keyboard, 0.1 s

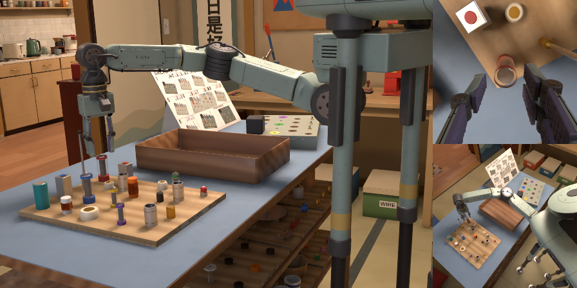R -328 330 1289, 0 100 0, -85 0 -52, 44. Base. Camera 439, -1 25 97, 100 4 0

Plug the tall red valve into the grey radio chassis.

> a1 f7 w1 x7
